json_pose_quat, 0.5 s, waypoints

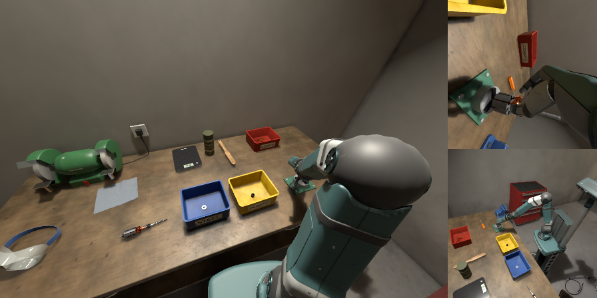R 502 -279 1034, 15 -68 -72, 98 22 0, 19, tips 15 23 125, 15 71 126, 7 43 74. Base. Camera 25 164 1597, 77 -8 -64, -10 -99 0
{"arm": {"position": [0.502, -0.279, 1.034], "rotation": [0.291, 0.580, 0.724, -0.233], "gripper": 0.019, "thumb": [0.015, 0.023, 0.125], "index": [0.015, 0.071, 0.126], "middle": [0.007, 0.043, 0.074]}, "base": [0.000, 0.000, 0.000]}

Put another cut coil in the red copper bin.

{"arm": {"position": [0.505, -0.294, 1.020], "rotation": [0.291, 0.581, 0.723, -0.234], "thumb": [0.015, 0.022, 0.125]}, "base": [0.000, 0.000, -0.001]}
